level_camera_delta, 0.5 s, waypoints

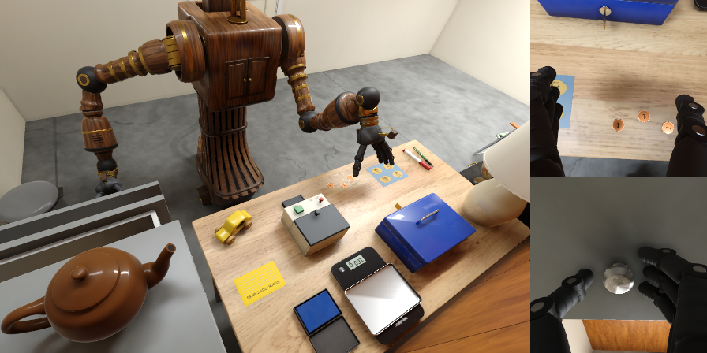R -490 849 534, 41 0 -91, 91 0 41, 55, tips 0 -38 144, 23 29 146, 0 35 147, -23 30 146. L 446 607 622, 27 82 -50, -88 0 -47, 126, tips 0 76 145, 23 -74 147, 0 -74 147, -23 -74 147. Camera 916, 8 75 66, 99 -11 0

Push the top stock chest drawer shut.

R489500519500500500503t500499501i500508500m500502500r500506500 L500500500
